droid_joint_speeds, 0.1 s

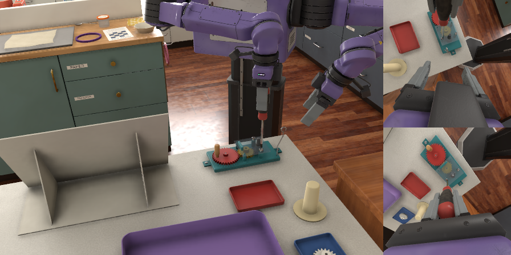R joints 101 -11 85 77 -46 -103 23, 388 171 203, 0 0 -100, -99 -11 0, 30. L joints 96 104 78 134 -47 -83 -34, 344 290 170, 6 -49 -87, -99 -13 0, 80. Torso joints 767. Base. Camera 1338 429 730, -76 -39 -52, -43 90 -6

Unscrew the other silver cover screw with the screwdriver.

[0.36, -0.08, -0.34, -0.02, 0.31, 0.38, 1.89, 0.79, 0.00, 0.00, 0.00, 0.00, 0.00, 0.00, 0.00, 0.15, 0.000, 0.000, 0.000, 0.00]
